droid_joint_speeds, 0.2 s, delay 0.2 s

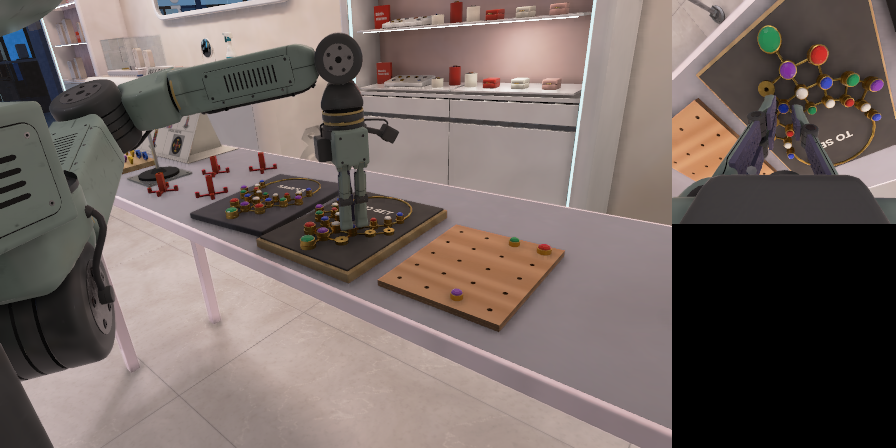R joints -39 106 78 106 71 97 -14, 668 -135 57, 0 0 -100, 83 56 0, 20. Torso joints 577. Base. Camera 23 -373 346, 85 35 -40, 35 -93 -9

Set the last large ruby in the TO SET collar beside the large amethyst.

[0.54, 0.06, 0.10, -0.32, 0.00, 0.00, -0.21, 0.77, 0.001, 0.000, 0.000, 0.00]
